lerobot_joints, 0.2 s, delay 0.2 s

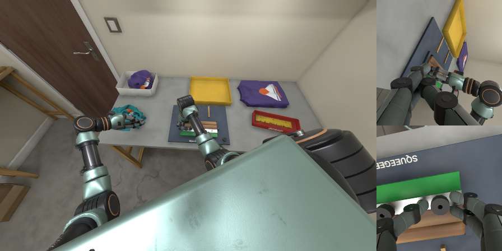R joints 16 -7 86 -7 -102 -54, 501 -194 858, 0 0 -100, 59 81 0, 29, tips 0 -24 145, 12 22 146, -12 23 146. L joints 22 0 84 58 -88 110, 573 37 1008, 18 -85 -50, 10 -49 87, 0, tips 0 -26 140, 12 -21 156, -12 -18 154. Torso joints 806. Base. Camera 117 -29 1554, 48 -23 -85, -42 -91 0
{"right_j1.pos": 15.5, "right_j2.pos": -6.7, "right_j3.pos": 86.5, "right_j4.pos": -6.5, "right_j5.pos": -102.1, "right_j6.pos": -53.7, "right_grip.pos": 23, "right_thumb_x.pos": 0.0, "right_thumb_y.pos": -23.7, "right_thumb_z.pos": 145.1, "right_index_x.pos": 11.5, "right_index_y.pos": 22.5, "right_index_z.pos": 146.4, "right_middle_x.pos": -11.5, "right_middle_y.pos": 22.8, "right_middle_z.pos": 146.1, "left_j1.pos": 21.7, "left_j2.pos": -0.4, "left_j3.pos": 84.2, "left_j4.pos": 57.7, "left_j5.pos": -87.8, "left_j6.pos": 109.5, "left_grip.pos": 0, "left_thumb_x.pos": 0.0, "left_thumb_y.pos": -26.4, "left_thumb_z.pos": 140.2, "left_index_x.pos": 11.5, "left_index_y.pos": -21.4, "left_index_z.pos": 156.3, "left_middle_x.pos": -11.5, "left_middle_y.pos": -18.1, "left_middle_z.pos": 154.2, "t1.pos": 806.3, "forward.pos": 0.0, "left.pos": 0.0, "turn_left.pos": 0.0}

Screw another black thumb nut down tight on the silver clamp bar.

{"right_j1.pos": 15.8, "right_j2.pos": -6.6, "right_j3.pos": 86.2, "right_j4.pos": -6.4, "right_j5.pos": -101.8, "right_j6.pos": -106.6, "right_grip.pos": 23, "right_thumb_x.pos": 0.0, "right_thumb_y.pos": -23.1, "right_thumb_z.pos": 145.1, "right_index_x.pos": 11.5, "right_index_y.pos": 22.6, "right_index_z.pos": 146.3, "right_middle_x.pos": -11.5, "right_middle_y.pos": 22.9, "right_middle_z.pos": 146.1, "left_j1.pos": 21.7, "left_j2.pos": -0.4, "left_j3.pos": 84.1, "left_j4.pos": 57.7, "left_j5.pos": -87.8, "left_j6.pos": 109.5, "left_grip.pos": 0, "left_thumb_x.pos": 0.0, "left_thumb_y.pos": -33.2, "left_thumb_z.pos": 135.3, "left_index_x.pos": 11.5, "left_index_y.pos": -14.4, "left_index_z.pos": 154.3, "left_middle_x.pos": -11.5, "left_middle_y.pos": -14.1, "left_middle_z.pos": 153.4, "t1.pos": 806.3, "forward.pos": 0.0, "left.pos": -0.2, "turn_left.pos": 0.0}
